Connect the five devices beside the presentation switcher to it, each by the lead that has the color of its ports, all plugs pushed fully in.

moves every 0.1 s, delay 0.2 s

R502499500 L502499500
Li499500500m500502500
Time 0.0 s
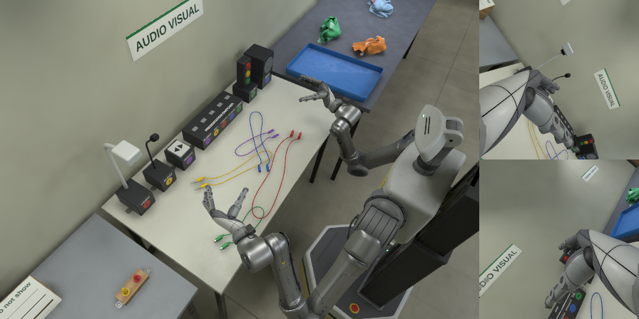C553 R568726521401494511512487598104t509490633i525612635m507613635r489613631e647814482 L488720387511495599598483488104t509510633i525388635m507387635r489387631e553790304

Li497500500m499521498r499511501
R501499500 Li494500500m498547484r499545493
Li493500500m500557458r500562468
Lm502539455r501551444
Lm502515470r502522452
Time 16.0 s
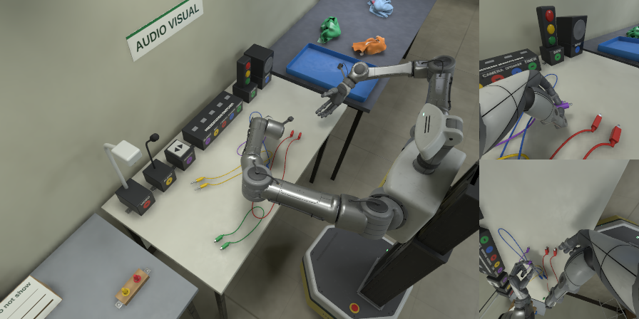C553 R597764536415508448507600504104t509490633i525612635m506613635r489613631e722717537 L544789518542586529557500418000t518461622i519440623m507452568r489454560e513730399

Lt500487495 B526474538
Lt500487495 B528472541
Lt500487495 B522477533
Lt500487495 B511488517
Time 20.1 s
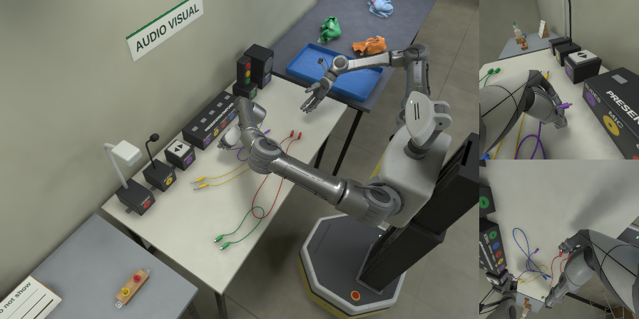C553 R579764544422508439507600505104t509490633i525612635m506613635r489613631e702717560 L478787493463589527557499582000t518461622i519441623m507451568r489454560e521715418

L482511510500500501500t502471484
L488504507t502471484
Lt502471484
Lt502473485i505524484
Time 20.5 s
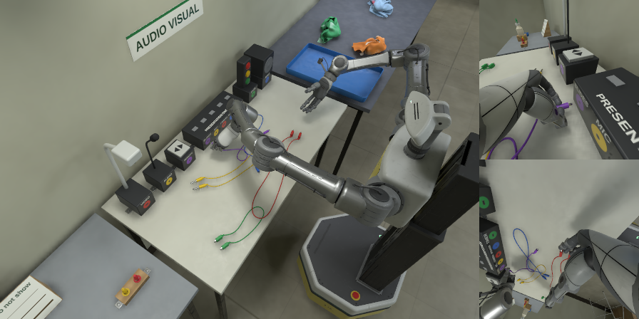C553 R579764544422508439507600505104t509490633i525612635m506613635r489613631e702717560 L469794497460588525554500584000t518461622i519441623m507451568r489454560e525723426

Lt501478489i504519488m500499499r500499499
Lt500483492i503514492m500499498r500499498
Lt500487494i502511494m500500499r500499499
L499499500t499487494
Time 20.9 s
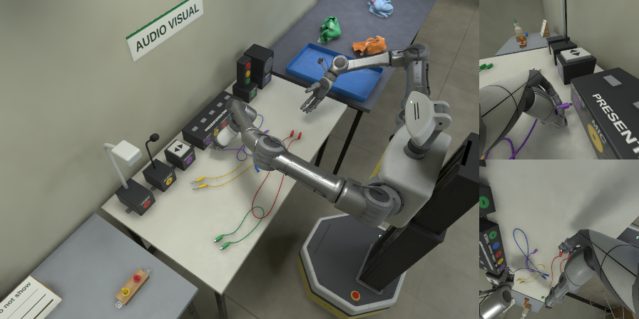C553 R579764544422508439507600505104t509490633i525612635m506613635r489613631e702717560 L469794498460588526554500584000t518461622i519441623m507451567r489453560e526724428

L496499501501501501500t499486494m500500501r500500501
L495499501t500486494m500500501
L496499501t500486494
L497499501t500486494
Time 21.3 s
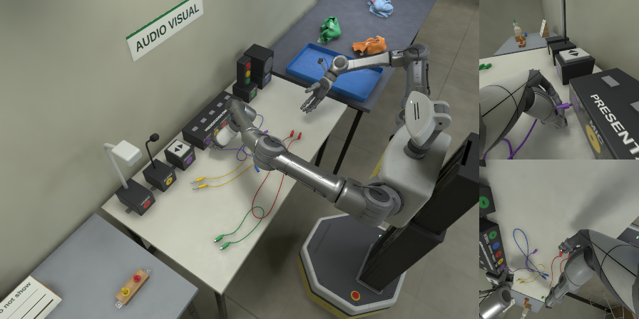C553 R579764544422508439507600505104t509490633i525612635m506613635r489613631e702717560 L467794498459588526555500584000t518461622i520440623m507451567r489453559e526724428

L497499501501500500500t500486494
L498499501t500487494
Lt500485493i502513493
Lt500482492i503516491
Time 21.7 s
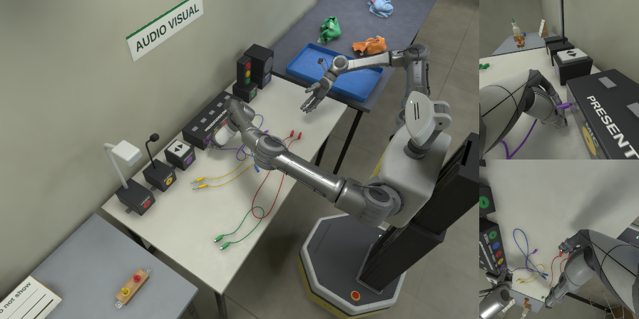C553 R579764544422508439507600505104t509490633i525612635m506613635r489613631e702717560 L466794499460587527555500584000t518461622i520440623m507451567r489453560e526725429

Lt501479490i504519489
Lt501476489i505521487
L498499499t502472486i506525484
L497499500t502471485i506526483
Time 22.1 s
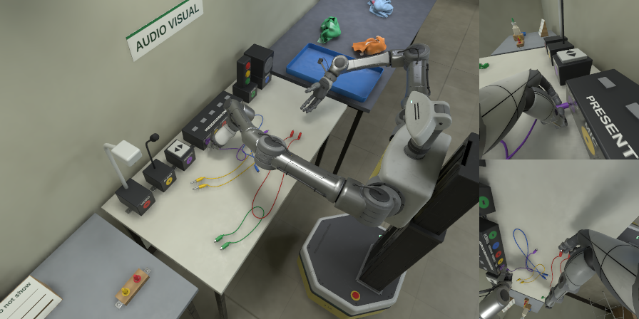C553 R579764544422508439507600505104t509490633i525612635m506613635r489613631e702717560 L466794499460587527555499584000t518461621i519440623m507451567r489453560e527725429

L496500501t502470484i506526482
L495500502t502470484
L494500503t502470484
L493499503t502471484
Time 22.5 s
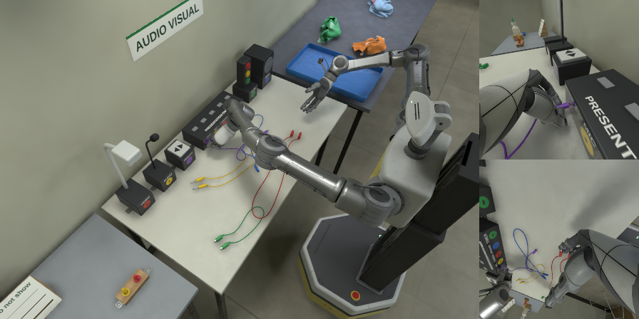C553 R580764544422508439507600505104t509490633i525612635m506613635r489613631e702717560 L465794500460587527555499584000t518460622i519441623m507451567r489453560e527725430

L492500503t502471484
L493501503t502470484
L493500503t503471485i506527481
Lt503471485
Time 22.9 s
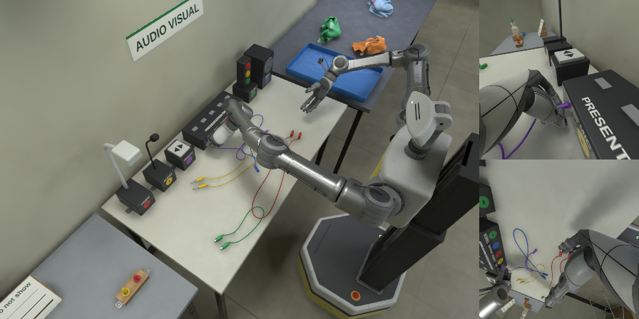C553 R580764544422508438507600505104t509490633i525612635m506613635r489613631e702717560 L464794501460588527555499584000t518460621i519440623m507451567r489453560e528726432

Lt503471485
Lt503471485
Lt503471485
L496500501t503471485
L500499499t503471485
L502499498t503471485
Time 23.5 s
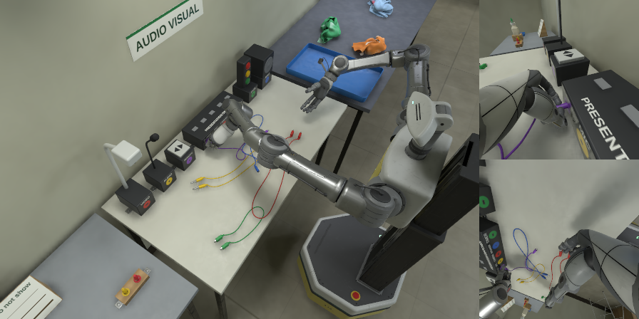C553 R580763544422508439507600505104t509490633i525612635m506613635r489613631e702718560 L464794501460587527555499584000t518460621i519440623m507451567r489453560e529727432

L502499498t503471485
Lt503471485
Lt503471485
Lt503471485
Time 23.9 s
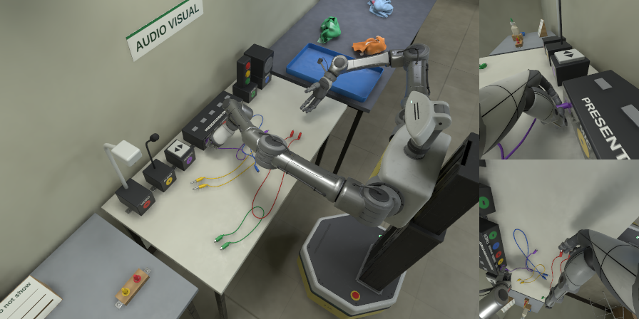C553 R579764544422508439507600505104t509490633i525612635m506613635r489613631e702717560 L464793501459587527555499584000t518460622i519441623m507451567r489453560e528725431

L500499500t502485494i503515492
L498499501t500500499i500501500
L497499501t500501500i500499500
L497500501
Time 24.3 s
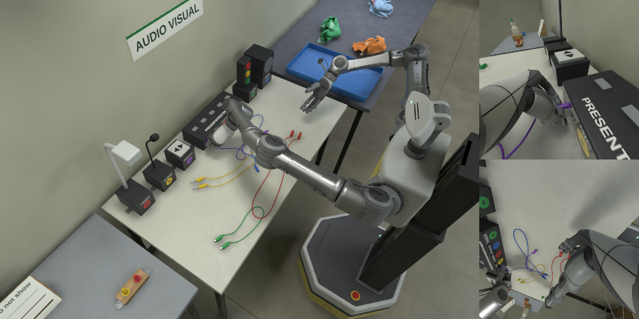C553 R579764544422508439507600505104t509490633i525612635m506613635r489613631e702717560 L464793501460587527555499584000t518461622i519440623m507451567r489453560e528725431

L500496499t500501500i500500499
L504485496t500501500i500500499
L512475491t499505500i500496500m500500501
L523469484t499507500i499492500m500501506r500502505
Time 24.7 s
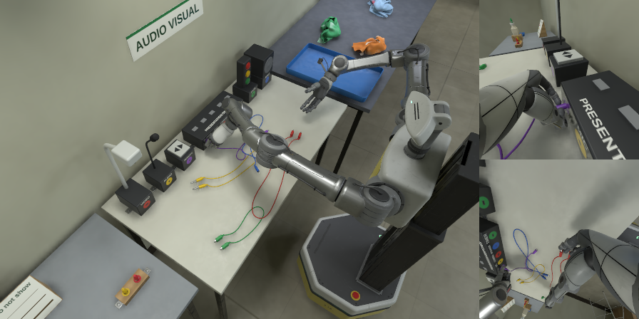C553 R579764544422508439507600504104t509490633i525612635m506613635r489613631e702717560 L464792501460587527555499584002t518462622i519438623m507451567r489453560e528726432

L532470480499503498500t499505501i499493501m500502508r500503507
L537472480499507495500m500502508r500501506
L535480487498513492500m500500506r500501506
L526492497497518489500i500499500m500500504r500501505
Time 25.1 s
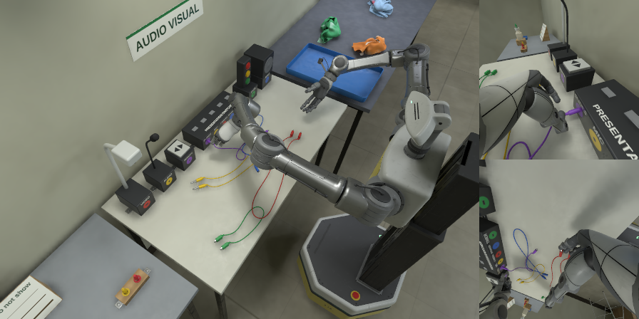C553 R579764544422508439507600505104t509490633i525612635m506613635r489613631e703717560 L473781495461588528557499582011t517468622i518431623m507453574r489455565e523715423

L518500506497521488500
L515503509498522488500m500500502
L515503509499523488500
L516503509499524489500
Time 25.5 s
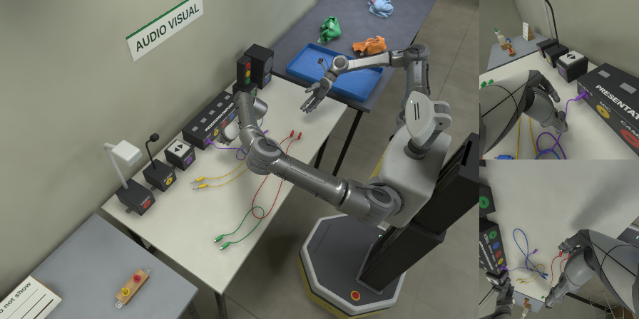C553 R579764544422508439507600505104t509490633i525612635m506613635r489613631e702717560 L484778495481593532576493565011t516469623i518430624m507453579r489456571e519709413

L516504509500524490500
L516505510501524491500
L516504510502524493500
L517504511502524494500
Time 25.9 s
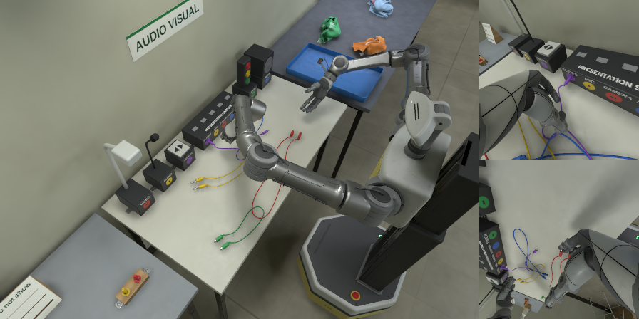C553 R579764544422508439507600505104t509490633i525612635m506613635r489613631e702717560 L492780499506594532591481537012t516469623i518429624m507453580r489456571e517710408

L517504511503524494500
L517505511504524495500
L518505511506525496500
L519505511507525498500
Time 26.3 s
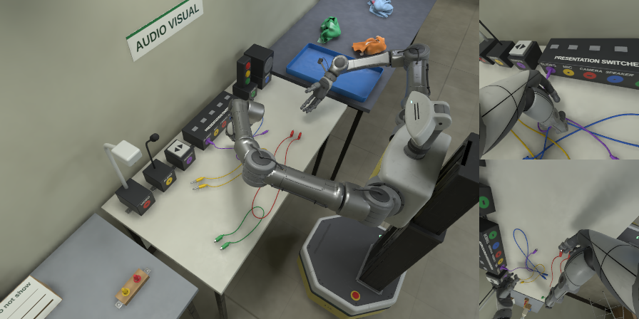C553 R579764544422508439507600505104t509490633i525612635m506613635r489613631e702717560 L499782504525592529596473505012t516469623i518429624m507453580r489456571e515714404

L519505511508524499500
L520506511508523500500
L521505512509523502500
L522505512510523503500
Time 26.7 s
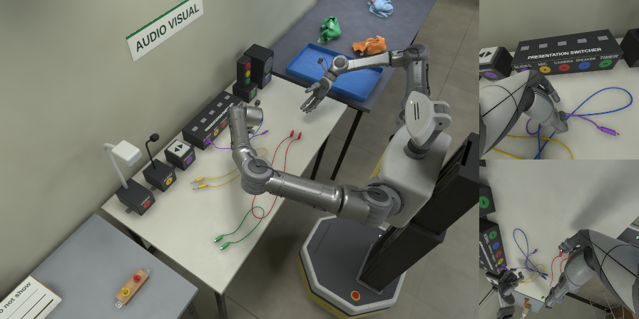C553 R579764544422508439507600505104t509490633i525612635m506613635r489613631e702717560 L507784509537589526591472469012t516469623i518429624m507453580r489456571e513720401

L522505512512523504500
L522506512512522505500
L521506511512519506500
L520505510511517505500
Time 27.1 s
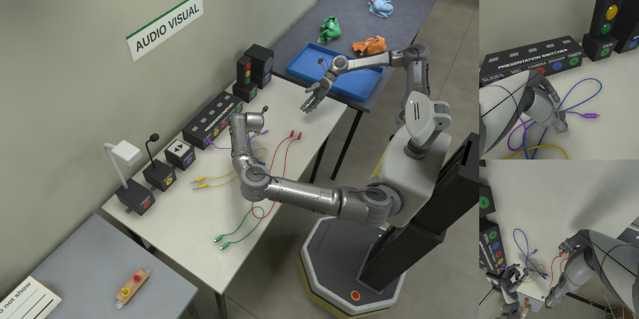C553 R579764544422508439507600505104t509490633i525612635m506613635r489613631e702717560 L516787514541588526577483438012t516469623i518429624m507453580r489456571e512728399

L516503508509514504500
L511502505507510503500
L507501502505506502500
hold
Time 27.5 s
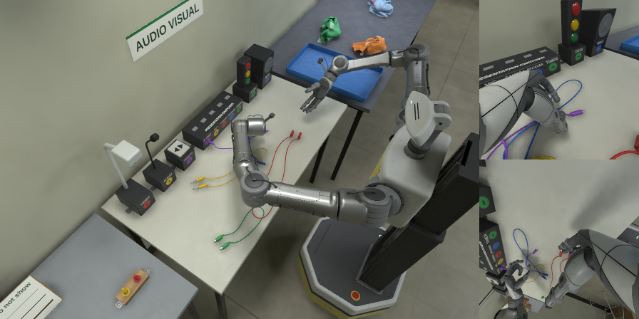C553 R579764544422508439507600505104t509490633i525612635m506613635r489613631e702717560 L524789519541587528561497421012t516469623i518429624m507453580r489456571e512736398

L501500499501501500500
hold
hold
hold
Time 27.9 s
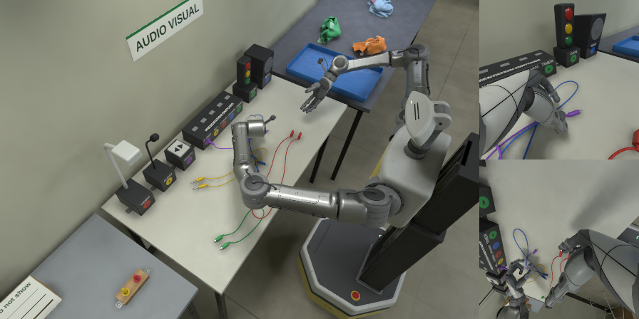C553 R579764544422508439507600505104t509490633i525612635m506613635r489613631e702717560 L525789519541586529558500418012t516469623i518429624m507453580r489456571e512739397

L506505502
L512511506
L516517510500500499500
L515519510
L511519507
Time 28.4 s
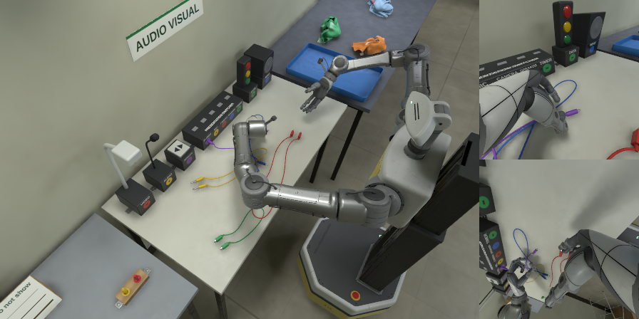C553 R579764544422508439507600505104t509490633i525612635m506613635r489613631e702717560 L527791521541586529558500418012t516469623i518429624m507453580r489456571e513740399

L507517502
L503514499
L501511499
L500505499
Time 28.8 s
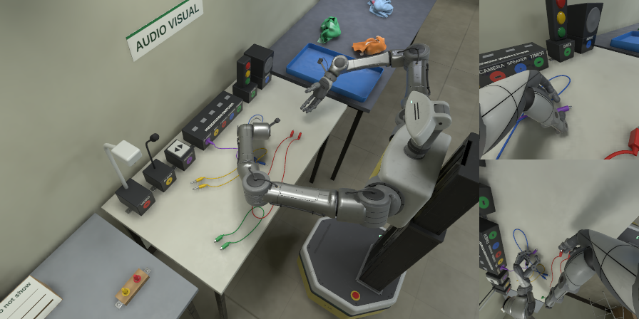C553 R579764544422508439507600505104t509490633i525612635m506613635r489613631e702717560 L531799524542586529558500418012t516469623i518429624m507453580r489456571e515744403

hold
L500501499
Lt500501500
Lt500499500i500501500
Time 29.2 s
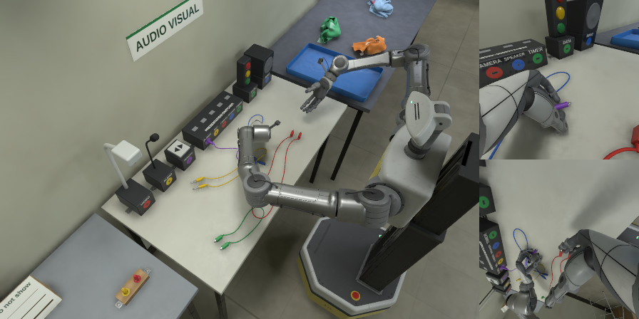C553 R579764544422508439507600505104t509490633i525612635m506613635r489613631e702717560 L532802524542586529558500418011t517469622i518430623m507453580r489456571e515746403

Lt501496500i500504500
L499500498
Lt500496501i500504501
Lt500496501i500504501
Lt501496500i501504500
Lt501495500i501505500
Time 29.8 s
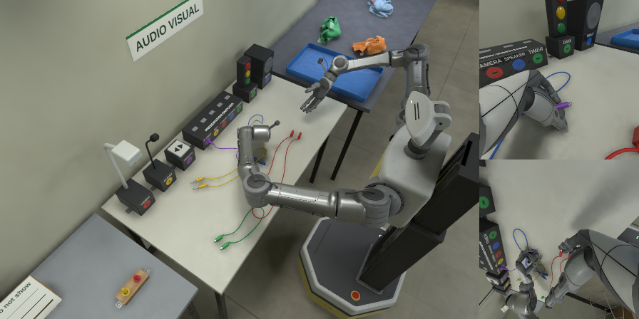C553 R579764544422508439507600505104t509490633i525612635m506613635r489613631e702717560 L531802524542586529558500418004t517464622i518434624m507453580r489456571e515746403

Lt501495500i500501500
Lt501490496i502510495m500500498r500500499
L500496499t502479490i504520487m500500496r500500497
L500492499t503471484i506528480
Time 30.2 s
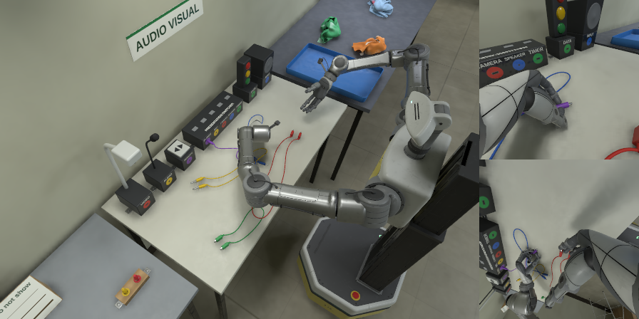C553 R579764544422508439507600505104t509490633i525612635m506613635r489613631e702717560 L531802524542586529558500418000t518460623i519437624m507453580r489456571e515746403

L499487498t502477489i504523486m500500497r500500497
L497485497t501482492i503517491m500500497r500500497
L494481495t501487495i502512494m500500497r500500497
L491478494t501488495i501511494m500500497r500499497
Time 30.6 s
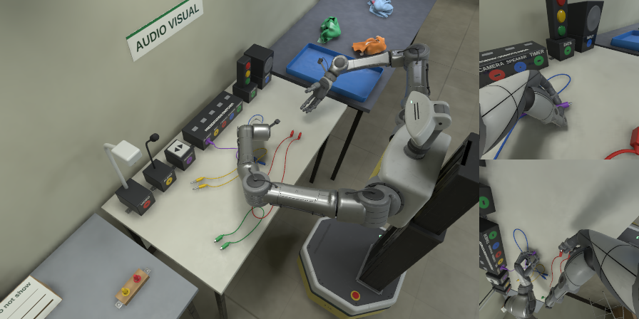C553 R579764544422508439507600505104t509490633i525612635m506613635r489613631e702717560 L531799524542586529558500419000t518459622i520439623m507453576r489456567e515744402

L490477494t501488495m500500497r500499497
L491479495t501488495m500500497r500499497
L495487496t501488495m500500497r500499497
Lt501488495m500499497
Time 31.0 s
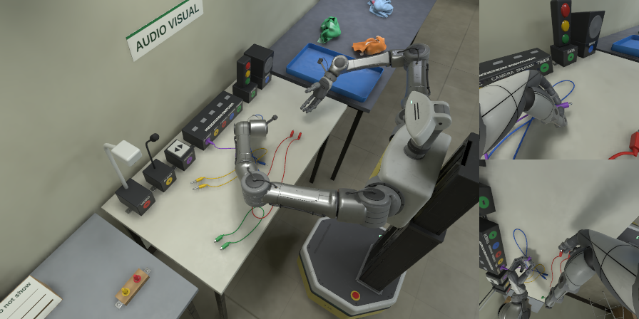C553 R579764544422508439507600505104t509490633i525612635m506613635r489613631e702717560 L527791522542586529558500419000t518459622i519439623m507453571r489455563e514740400

Lt501488495r500499498
Lt501487495
Lt501487495m500499499
Lt501488495
L498499497500498499500t501488495
L493498492498495499500t501487495
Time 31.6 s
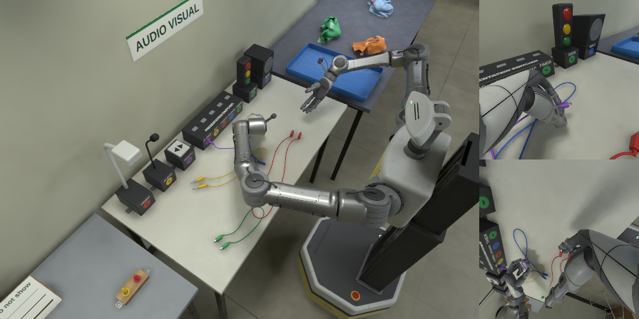C553 R579764544422508439507600505104t509490633i525612635m506613635r489613631e702717560 L526789522542586529558500419000t518459622i519439623m507451568r489454560e513739399

L487497486495491498500t501487495
L482496481493487497500t501487495
L476496477491483496500t501487494
L472496473490480495500t501484493i503514492
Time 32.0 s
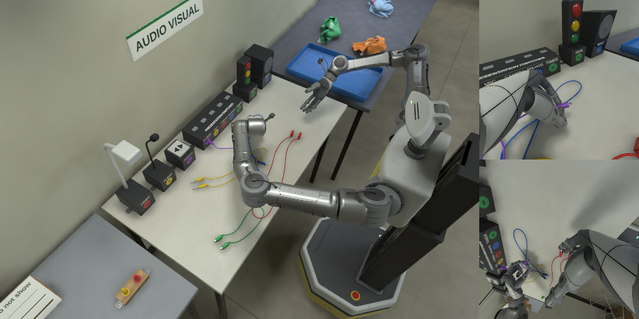C553 R579764544422508439507600505104t509490633i525612635m506613635r489613631e702717560 L522788518541586529565495424000t518459622i519439623m507451567r489454560e512737398

L470497470489478495500t502481491i504517490
L469497469489477495500t502479490i504520488
L468497469490476497500t503476488i505522486
L469497470491476498500t503473486i506524484
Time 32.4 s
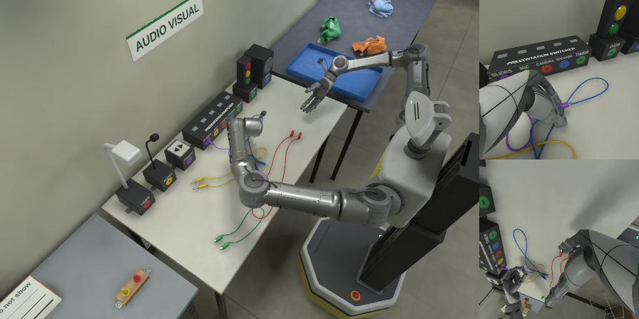C553 R579764544422508439507600505104t509490633i525612635m506613635r489613631e702717560 L510787508539588529583481448000t518459622i519439623m507451567r489454560e511729393

L470497470492475500500t503472485i506525483
L471498470493474501500t503471484i506526482
L472498470494474502500t503471484
L473498471495474503500t503471484
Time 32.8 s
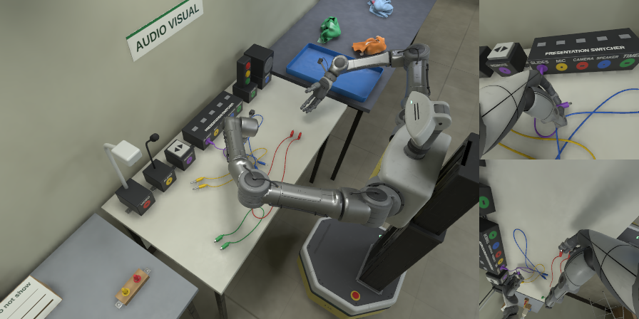C553 R579764544422508439507600505104t509490633i525612635m506613635r489613631e702717560 L497787496531590531595474482000t518459622i519439623m507451567r489454560e510722389

L473497472496474504500t503471484
L474497472497474506500t503471484
L474497472498474507500t503471484
L475498473499475508500t503471484
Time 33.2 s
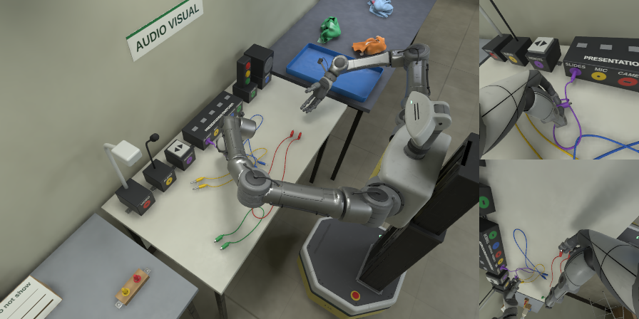C553 R579764544422508439507600505104t509490633i525612635m506613635r489613631e702717560 L485786485515593534596478519000t518459622i519439623m507451567r489454560e510717387

L475498474500475508500t503471484
L476498474501475509500t503471484
L476499474501476510500t503471484
L477499474501476512500t503471484e501499509
